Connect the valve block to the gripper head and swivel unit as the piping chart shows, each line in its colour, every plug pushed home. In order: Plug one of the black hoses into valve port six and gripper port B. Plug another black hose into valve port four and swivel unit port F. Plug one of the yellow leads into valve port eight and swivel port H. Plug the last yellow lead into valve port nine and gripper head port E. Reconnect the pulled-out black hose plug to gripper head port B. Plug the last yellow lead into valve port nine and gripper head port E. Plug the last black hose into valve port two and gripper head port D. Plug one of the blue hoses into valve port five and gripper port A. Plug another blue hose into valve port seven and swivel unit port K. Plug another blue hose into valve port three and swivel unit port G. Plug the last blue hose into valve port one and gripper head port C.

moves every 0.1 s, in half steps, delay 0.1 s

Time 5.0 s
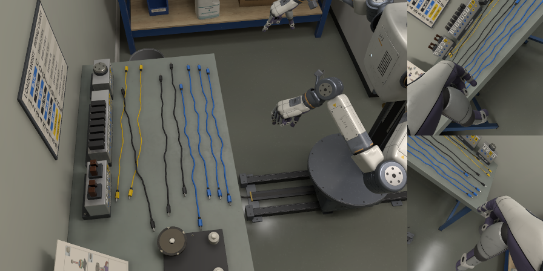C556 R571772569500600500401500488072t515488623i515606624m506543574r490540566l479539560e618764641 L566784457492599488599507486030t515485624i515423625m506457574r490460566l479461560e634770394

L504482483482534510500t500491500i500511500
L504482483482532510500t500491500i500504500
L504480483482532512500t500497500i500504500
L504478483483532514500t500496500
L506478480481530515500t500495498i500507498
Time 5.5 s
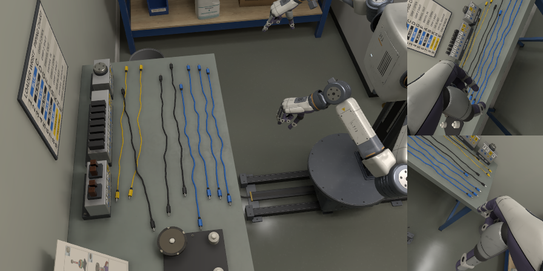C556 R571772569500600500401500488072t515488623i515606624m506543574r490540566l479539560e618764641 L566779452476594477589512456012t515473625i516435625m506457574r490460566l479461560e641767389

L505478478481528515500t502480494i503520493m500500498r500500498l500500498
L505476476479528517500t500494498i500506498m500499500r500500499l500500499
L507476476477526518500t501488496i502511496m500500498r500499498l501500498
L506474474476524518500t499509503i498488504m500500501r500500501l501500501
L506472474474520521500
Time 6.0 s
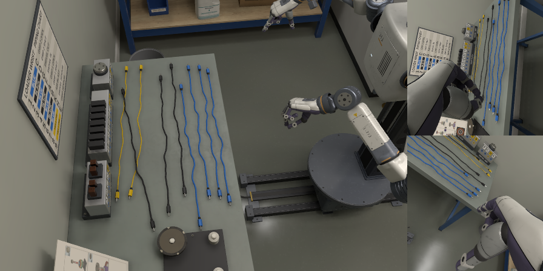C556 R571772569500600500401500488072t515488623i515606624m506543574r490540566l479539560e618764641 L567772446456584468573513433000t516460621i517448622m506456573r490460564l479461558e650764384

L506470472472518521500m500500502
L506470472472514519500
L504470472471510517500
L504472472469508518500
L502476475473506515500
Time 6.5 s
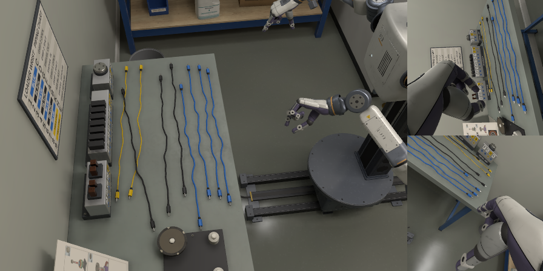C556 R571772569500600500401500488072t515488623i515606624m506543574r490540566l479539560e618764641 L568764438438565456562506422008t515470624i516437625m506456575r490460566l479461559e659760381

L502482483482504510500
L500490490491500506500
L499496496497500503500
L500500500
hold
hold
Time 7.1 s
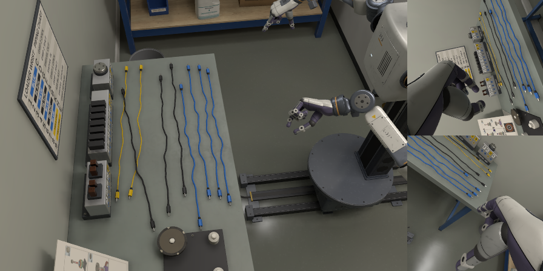C556 R571772569500600500401500488072t515488623i515606624m506543574r490540566l479539560e618764641 L568760435433554450560501420008t515470624i516437625m506456575r490460566l479461559e662759379

hold
R501502496498500499500
R503502487491498498500
R505504476485498495500e505498505
R509504469480498494500e505496503
R511504460475498491500e505498505
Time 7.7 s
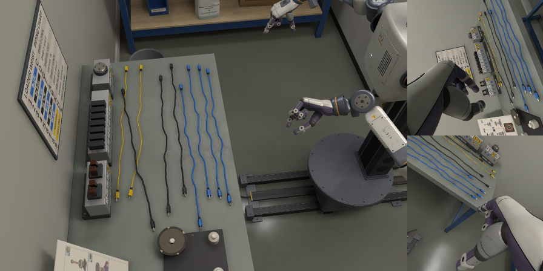C556 R572773565502600493401501487072t515488623i515606624m506543574r490540566l479539560e618764642 L568760435433555450560501420008t515470624i516437625m506456575r490460566l479461559e662759379

R515502451468496487500e505500503
R520500444461498484500e510498508
R525494441456500480500e510498508
R530488435449500475500e515498511
R531478431444502470500e512498507
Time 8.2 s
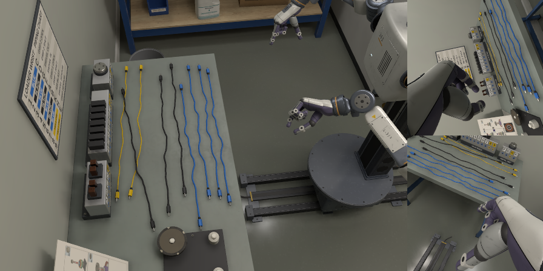C556 R577772550516591462402510484072t515488623i515606624m506543574r490540566l479539560e620763643 L568760435433555450560501420008t515470624i516437625m506456575r490460566l479461559e662759379

R533468431440504465500e512498507
R533456432436508458500e512498509
R531444439431512453500e517500510
R522432447427514445500e520500514
R513420458424516438500e519494510
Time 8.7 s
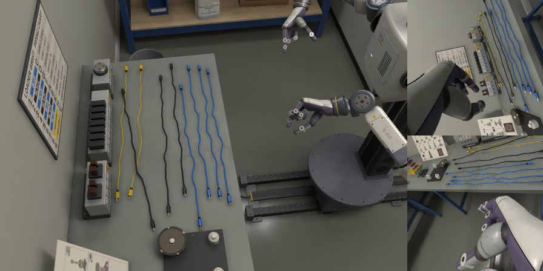C556 R586759531537547420408534478072t515488623i515606624m506543574r490540566l479539560e623763645 L568760435433555450560501420008t515470624i516437625m506456575r490460566l479461559e662759379

R497412472425520434500e520498514
R482406486423524428500e520496514
R466406504420524422500e519500512
R449406520417524419500e517500510
R436414534419524418500e509498504
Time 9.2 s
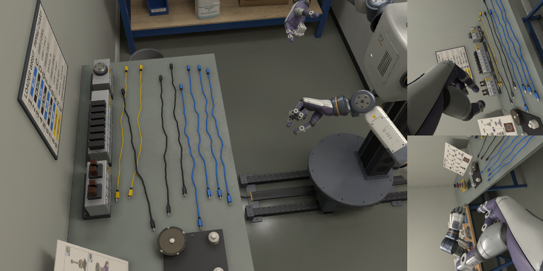C556 R582733527523464409435563459072t515488623i515606624m506543574r490540566l479539560e627762648 L568760435433555450560501420008t515470624i516437625m506456575r490460566l479461559e662759379

R428420542416522415500e502494501
R428432544416518413500
R428446544415514409500
R433466537419510410500
R436490532426508413500
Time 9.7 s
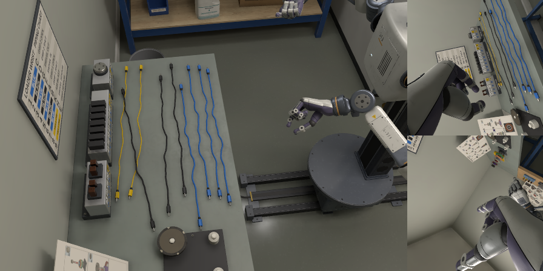C556 R562713539459418459474553419072t515488623i515606624m506543574r490540566l479539560e627760648 L568760435433555450560501420008t515470624i516437625m506456575r490460566l479461559e662759379

R440514526433508415500
R446536523439510416500
R457552518446512418500e475484483
R468566514452514421500e478476485
R482574510459516423500e481478488
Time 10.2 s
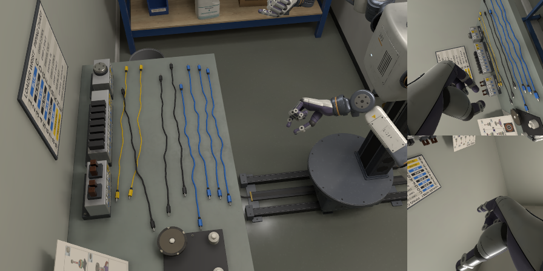C556 R546722547409460502492513401072t515488623i515606624m506543574r490540566l479539560e620758644 L568760435433555450560501420008t515470624i516437625m506456575r490460566l479461559e662759379

R494578508466518428500e481480488
R504578507472520435500e480482486
R512576507478520442500e483484488
R518568508483518446500e486486491
R523560509489518453500e488484491 Le500498500
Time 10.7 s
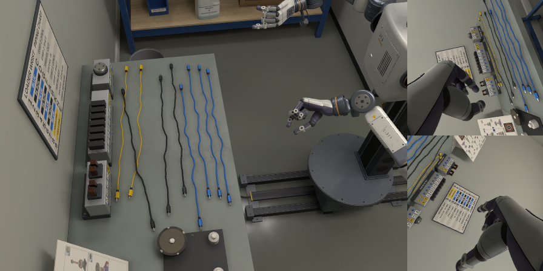C556 R546745550404520522477495403072t515488623i515606624m506543574r490540566l479539560e616753641 L568760435433555450560501420008t515470624i516437625m506456575r490460566l479461559e662759379

R524552507492518459500e488482493
R524546507494516465500
R522536507495512472500
R518528506497510478500
R514518505499508486500
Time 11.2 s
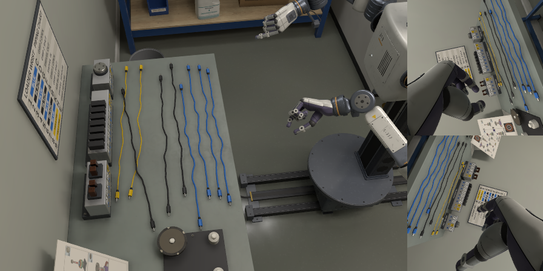C556 R552758552419550531463498407072t515488623i515606624m506543574r490540566l479539560e613750639 L568760435433555450560501420008t515470624i516437625m506456575r490460566l479461559e663759379

R507510503500504492500
hold
R500500500
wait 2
R500502500 L500504500
R500514500e500508500 L500514500e498512500
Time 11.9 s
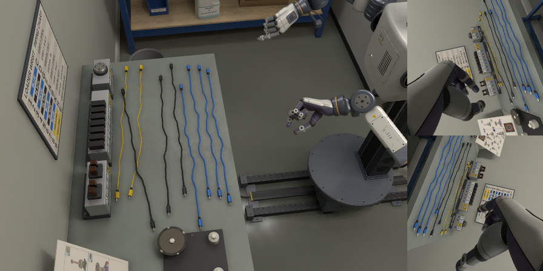C556 R554760553423554533461500408072t515488623i515606624m506543574r490540566l479539560e613750638 L568760435433555450560501420008t515470624i516437625m506456575r490460566l479461559e663759379

R500530500e500524500 L500528500e498528500
R500544500e500538500 L500542500e498542500
R498552500e500548500 L498554500e502546500
R500556500e500550500 L500556500e502548500
R500550500e500548500 L500550500e500548500
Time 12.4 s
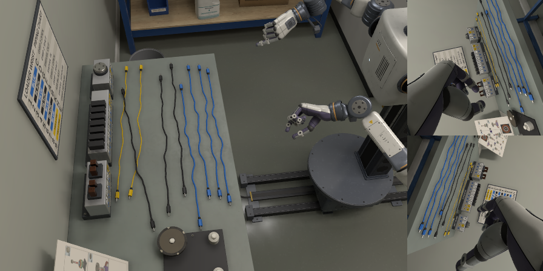C556 R554768553423554533461500408072t515488623i515606624m506543574r490540566l479539560e613757638 L568768435433555450560501420008t515470624i516437625m506456575r490460566l479461559e663766379

R500544500e500546500 L500546500e498546500
R500544500e500546500 L500546500e498546500
R500548500e500548500 L500548500e500548500
R500550500e500548500 L500550500e500548500
R500548500e500548500 L500548500e500548500
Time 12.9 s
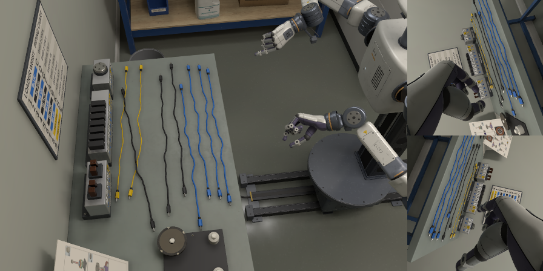C556 R554781553423554533461500408072t515488623i515606624m506543574r490540566l479539560e613769639 L568781435433555450560501420008t515470624i516437625m506456575r490460566l479461559e663778379

R500538500e498544499 L500538500e496546501
R500526500e498534499 L500526500e494536501
Le496518501
hold
hold
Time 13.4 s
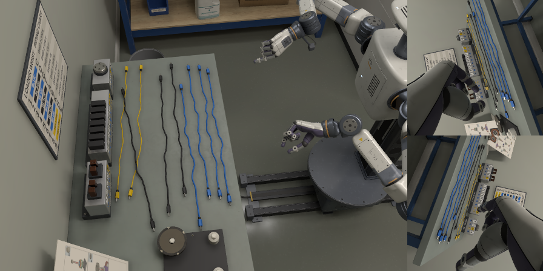C556 R554790553423554533461500408072t515488623i515606624m506543574r490540566l479539560e613779638 L568790435433555450560501420008t515470624i516437625m506456575r490460566l479461559e662788379

hold
hold
B501500500
B506500500
B516500500
L498502499 B527500500
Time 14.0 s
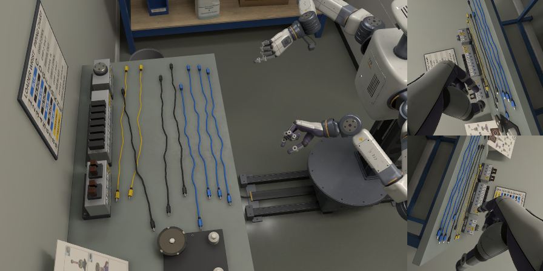C556 R553789553423554533461500408072t515488623i515606624m506543574r490540566l479539560e612779638 L567789435433554450560501420008t515470624i516437625m506456575r490460566l479461559e662788379

B538500500
L494504499500500498500 B548500500
B556500501
B562500501
B566500500
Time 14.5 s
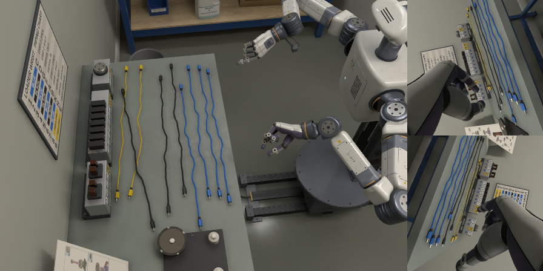C556 R533789550423554533461500408072t515488623i515606624m506543574r490540566l479539560e592779636 L547789432433555450560500420008t515470624i516437625m506456575r490460566l479461559e641788377

B569500500
B570500500
B570500501
B568500501
B564500501
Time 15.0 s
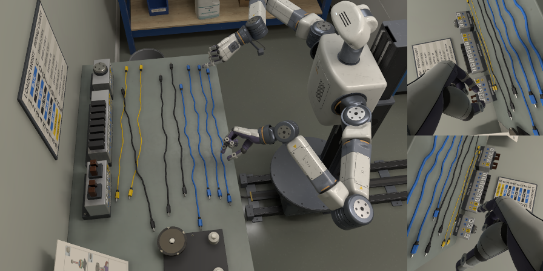C556 R497790546423554533461500408072t515488623i515606624m506543574r490540566l479539560e557779631 L512790428433555450560500420008t515470624i516437625m506456575r490460566l479461559e606788373

B557500500
B549500500
B541500500
B531500500
B519500500
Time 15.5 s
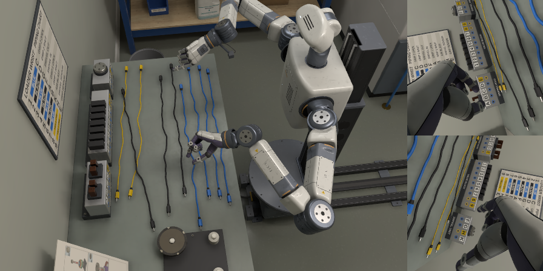C556 R469790542423554533461500408072t515488623i515606624m506543574r490540566l479539560e528779628 L483790424433555450560500420008t515470624i516437625m506456575r490460566l479461559e578788369

B508500500
hold
hold
hold
hold
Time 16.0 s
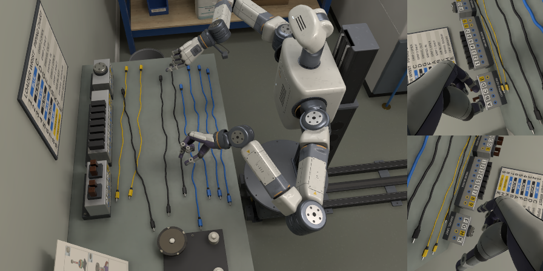C556 R465789542423554533461500408072t515488623i515606624m506543574r490540566l479539560e523779627 L479789424433555450560500420008t515470624i516437625m506456575r490460566l479461559e573788369

R494502499500502500500t500504501i500496501 L495502497501498496500
R491502498500504500500t500512501i500489501 L494500493504494491500
R485504495500508500500t500512501i500487501 L489500488508488482500
R478506495500510500500t500513500i500487500 L482502484510484475500
R472508494498512500500t500512500i500487500 L479504482512482472500
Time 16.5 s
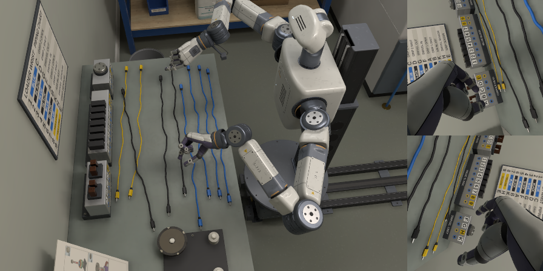C556 R463790541424554535458500409056t515498624i515594625m506543574r490540566l479539560e521779626 L478790422439561449563498423008t515470624i516437625m506456575r490460566l479461559e570788370

R470508495499512502500t500513500i500487500 L479504480512480472500
R470508493499512502500t500513500i500487500 L479504480512480472500
R470508493500512502500t500511500i500488500 L478504478514480472500
R470508493500514500500t500509500i500488500 L478504478514478474500
R469508491498514500500t500509500i500489500 L476504477515476476500
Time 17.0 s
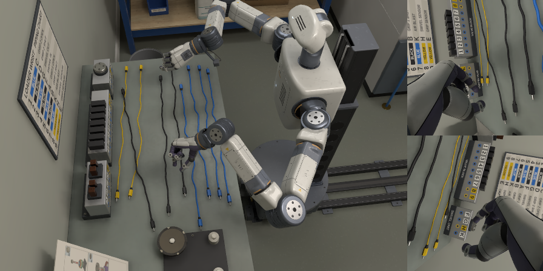C556 R455792540427554543449499414027t515517624i515574625m506543574r490540566l479539560e516780620 L473792417466579449574489434008t515470624i516437625m506456575r490460566l479461559e557787374

R465510492499514502500t500509500i500496500 L476506475515474478500
R463510492499516502500t500502500 L475508473515474478500
R461510493500518502500t501511497i502487496m500500499r500500499l500500499 L475510471516472480500
R458510489499518502500t500504500i500498500m500501500r500500499l501500500 L474510469515470484500
R452512489499520502500t501516496i501486496m500500499r500500499l500500499e471500457 L471510466512468489500
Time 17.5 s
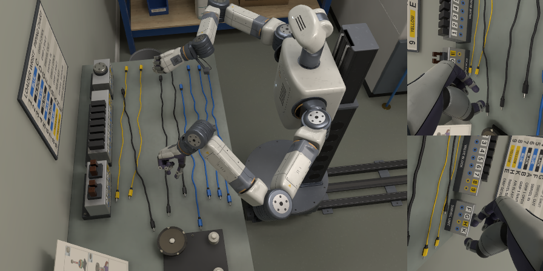C556 R446794538434554552437497422010t515528624i516563625m506543574r490540566l479539559e509781612 L468794411494590456584481450008t515470624i516437625m506456575r490460566l479461559e548786379

R448514488499522502500t499498501i498505502m500500501r500500501l500500501e470500452 L470512462509466494500
R442514489499524502500t501512496i502488496m500500499r500500499l500500499e471500445 L468514460504466499500
R440516488499526502500t499493502i499508502m500500501r500500501l500500501 L468516460497466505500
R441514487499526502500 L471514464488468511500
R443514487499524502500 L474514467483470514500
